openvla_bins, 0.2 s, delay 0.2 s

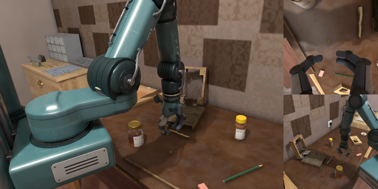R 109 131 734, 8 91 40, 77 -31 56, 28, tips 0 -24 108, 10 18 109, -10 18 109. Camera 515, -8 -91 -40

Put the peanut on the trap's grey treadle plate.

128 148 137 129 131 130 36 128 127 129 128 128 128 128 128 128
